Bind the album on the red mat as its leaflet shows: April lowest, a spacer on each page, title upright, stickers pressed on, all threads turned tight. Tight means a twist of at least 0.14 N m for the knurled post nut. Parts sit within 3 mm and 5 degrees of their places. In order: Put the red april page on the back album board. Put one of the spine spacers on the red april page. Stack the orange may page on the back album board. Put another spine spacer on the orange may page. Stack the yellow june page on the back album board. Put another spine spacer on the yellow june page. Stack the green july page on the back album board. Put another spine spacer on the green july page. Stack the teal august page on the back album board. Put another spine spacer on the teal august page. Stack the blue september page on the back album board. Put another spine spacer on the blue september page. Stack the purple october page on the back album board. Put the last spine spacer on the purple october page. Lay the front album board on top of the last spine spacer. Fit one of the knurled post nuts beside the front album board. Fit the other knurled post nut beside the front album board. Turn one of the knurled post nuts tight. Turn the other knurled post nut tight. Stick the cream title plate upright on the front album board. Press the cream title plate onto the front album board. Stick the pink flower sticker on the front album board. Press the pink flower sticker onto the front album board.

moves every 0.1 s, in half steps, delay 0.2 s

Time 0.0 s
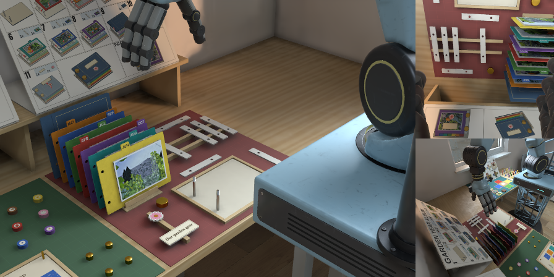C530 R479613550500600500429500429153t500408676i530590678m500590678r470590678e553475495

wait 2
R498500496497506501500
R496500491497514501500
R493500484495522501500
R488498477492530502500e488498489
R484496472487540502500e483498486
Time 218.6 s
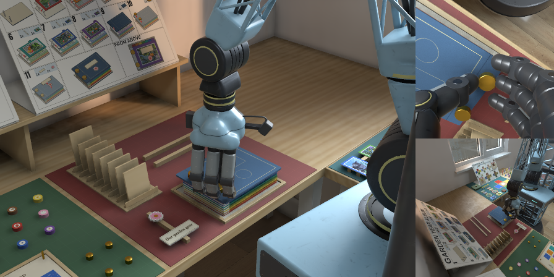C530 R507666497500600500460500408020t500480675i530516677m500524679r470516677e555498460

R500500500500572500500m500491497
R500500500500574500500
R501500498500574500500e504500502
R501500498500574500500
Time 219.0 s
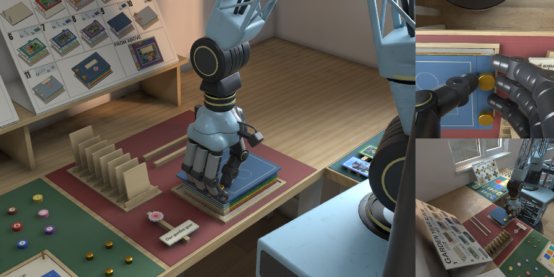C530 R507666497500600500423500436020t500480675i530515677m500523679r470515677e554498459

R502498501500574500500
R500500500500572500500e502498501
R500500500500572500500
R500500500500574500500
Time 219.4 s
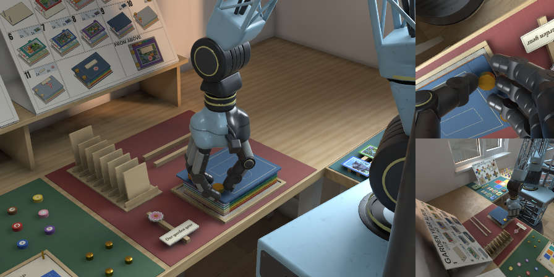C530 R507666496500600500401500490020t500480675i530515677m500523679r470515677e554498459

R499498497500574500500e502498501
R498498499500574500500
R500500500500574500500e503500503
R498500499500574500500
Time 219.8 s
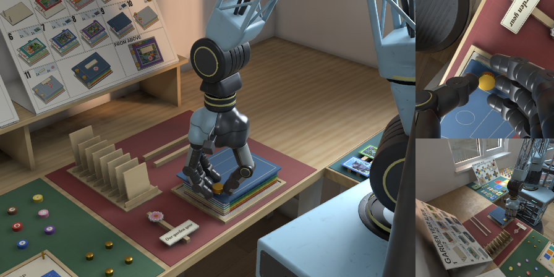C530 R507666496501600500406501534020t500480675i530515677m500523679r470515677e554498459

R500500500500572500500
R498498499500572500500e501500498
R498500499500574500500
R499500502502574501500
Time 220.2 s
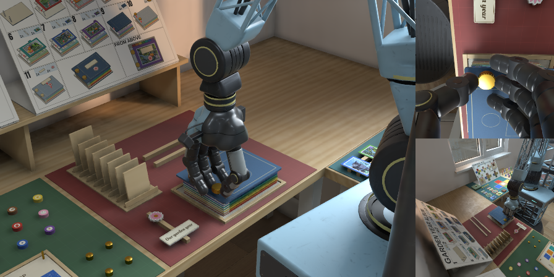C530 R507666496501600499435501576020t500480675i530515677m500523679r470515677e554498459

R498500499502574501500e501498503
R500500500500572500500
R499500502500574500500
R497500501500576500500e502502501
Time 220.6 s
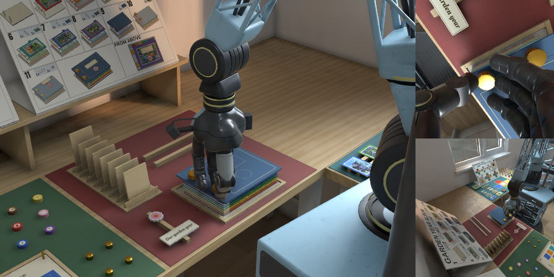C530 R506666496500600500488500599020t500480676i530515677m500523679r470515677e554498459

R499498502500576500500
R501498503500576500500
R499500502500576500500t500508498m500491498r500499500e497498501
R499500502500578500500t500508497
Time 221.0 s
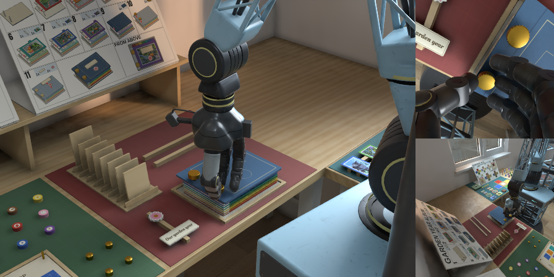C530 R506666496501600500540500592020t500479676i530515677m500522678r470515677e554498459

R499500502500578500500
R497500501500576500500t500508497e501500503
R499500502500576500500t500506498m500492497r500501500
R501498503500578500500
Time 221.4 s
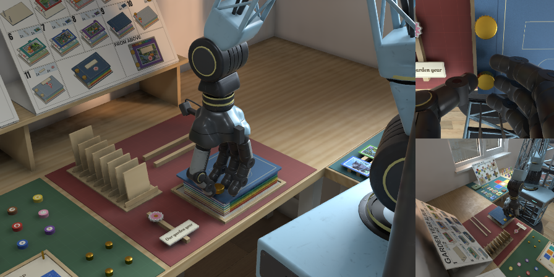C530 R506666496501600499578500563020t500479676i530515677m500522679r470514677e553498459

R500500500500578500500e500500500
R501500503500576500500
R501500503500576500500e501500503
R500500500500566500500
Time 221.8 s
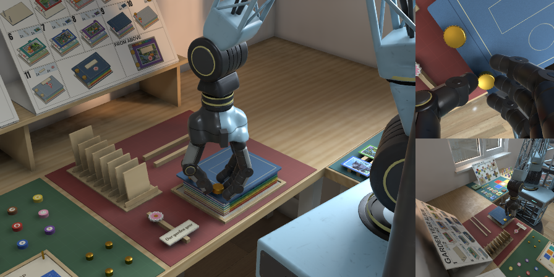C530 R506666496501600499599499513020t500479676i530515677m500523679r470515677e553498459

R501500503500538500500
hold
hold
R500500500
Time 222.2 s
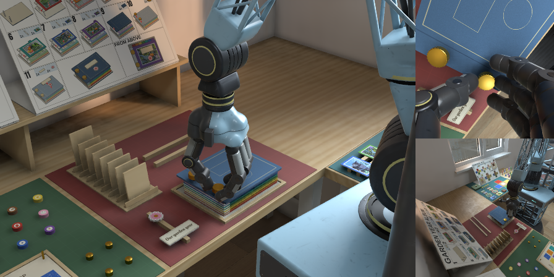C530 R506666496500600499595499470020t500479676i530515677m500523679r470515677e553498459

R500500500500498500500t500503499m500495499
R500500500500494500500t500499500m500499500
R500500500500492500500i500501500m500501500r500501500
R500500500500490500500t500499500
R500500500500472500500t500499500i500502500m500501500r500502500
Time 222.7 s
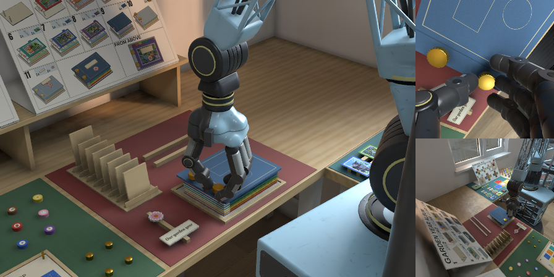C530 R506666496500600499596499472022t500479676i530515677m500524679r470515677e553498459

R500500500500440500500t500498500i500502500m500501500r500502500
R501500498500416500500t500494500i500506500m500505499r500506500
R501500498500406500500t500492500i500511501m500507499r500511501
R501498498500406500500i500510501m500505499r500510501
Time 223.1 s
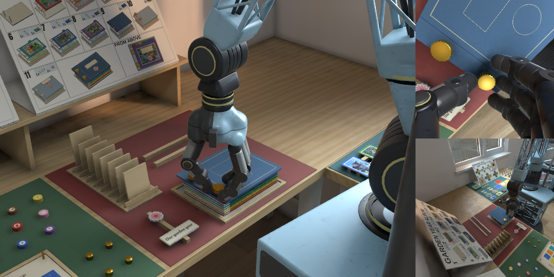C530 R506666496501600499600499501025t500477676i530516677m500525679r470517677e554498460

R501498498500406500500i500508501m500501500r500507501
R501500498500406500500
R501502498500406500500m500498500
R503500499500406500500r500501500
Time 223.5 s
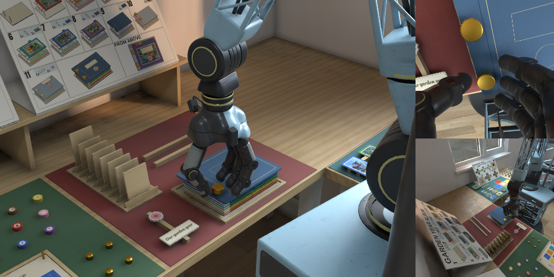C530 R506666496501600500578499563037t500470676i530527678m500530678r470527678e555498462

R503500499500406500500r500501500
R502500501500406500500e512500516
R500500500498406499500
R502498501498406499500
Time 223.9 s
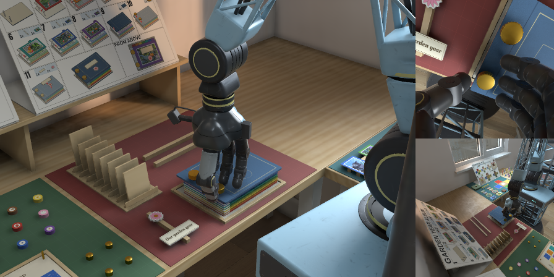C530 R506666496501600500530500595036t500470676i530528678m500529678r470528678e557498463

R503500499499406502500
R502500501499406502500
R502500501500406500500
R502500501500406500500
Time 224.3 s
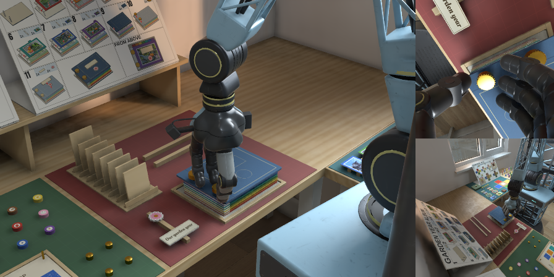C530 R507666496500600500457500590036t500470676i530528678m500529678r470528678e559498466

R502500501500406500500
R501500503500406500500
R499500502500406500500
R499500502500406500500
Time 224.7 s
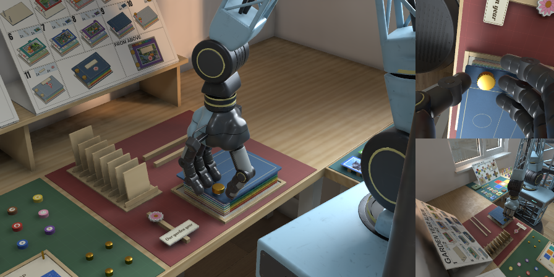C530 R507666496500600500414500552036t500470676i530528678m500529678r470528678e560498468

R501500503500406500500
R501500503500406500500
R500500500500406500500
R500500500500406500500
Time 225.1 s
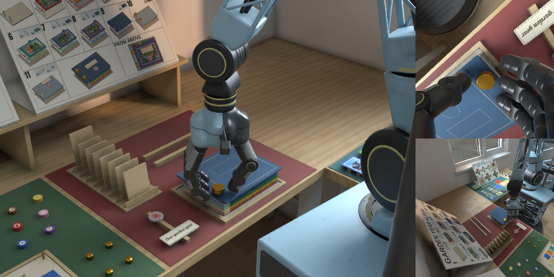C530 R507666496500600500402500479036t500470676i530528678m500529678r470528678e563499471

R499500502500406500500
R499500502500406500500
R497500501500406500500
R498500499500410500500
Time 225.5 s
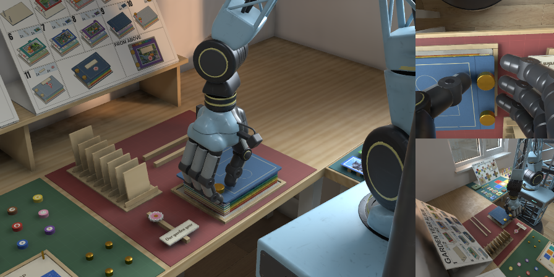C530 R507666497500600500436500423036t500470676i530528678m500529678r470528678e565499475

R497500501500416500500
R500500500500422500500
R500500500500424500500e506502511
R500500500500426500500e499500502
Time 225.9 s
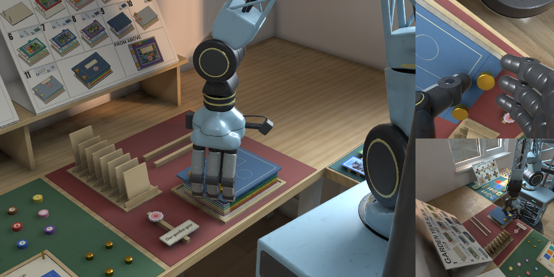C530 R506666497500600500486500401036t500470676i530528678m500529678r470528678e566500478

R498498499500426500500
R498498499500426500500e502500501
R500500500500430500500e499500497
R498500499500454500500
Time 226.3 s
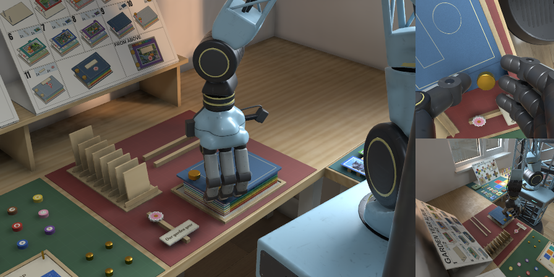C530 R506666497501600500545499411036t500470676i530528678m500529678r470528678e567500480

hold
hold
hold
R500500500500504500500t500502500i500499500m500498500r500499500
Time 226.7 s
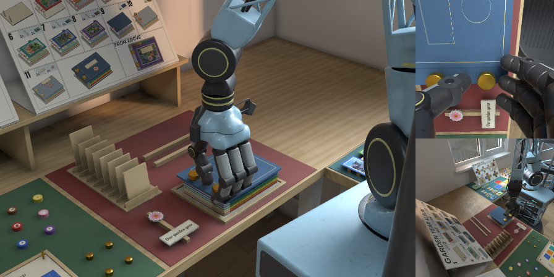C530 R506666497501600500567499426036t500470676i530528678m500529678r470528678e567500479

R500500500500508500500t500505500i500496500m500494500r500495500
R500500500500510500500t500509500i500492500m500491500r500492500
R500500500500514500500t500505500i500490500m500495500r500494500
R502500501500538500500t500505500i500496500m500499500r500495500
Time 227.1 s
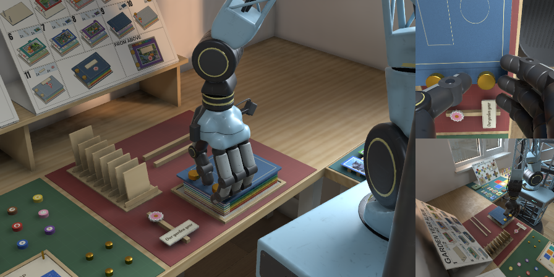C530 R506666497501600500564499423031t500472676i530526678m500526678r470526678e567500479

R502500501500564500500t500504500i500496500r500495500
R502500501500580500500t500503499i500501500m500497499r500499500
R502500501500582500500t500505498i500499499m500494498r500499499
R502500501500582500500t500507497i500498499m500493498r500499499
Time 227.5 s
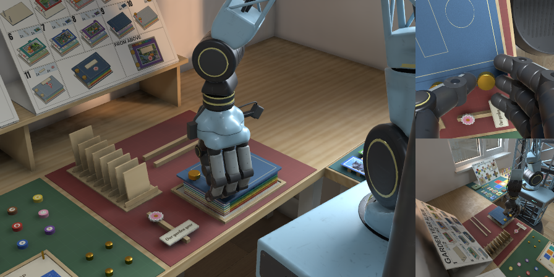C530 R506666497501600499537499407023t500478676i530519678m500524679r470519678e565500476

R502500501500582500500
R500500500500582500500m500492498r500498499
R500500500500582500500t500506498i500498500
R501498498500582500500
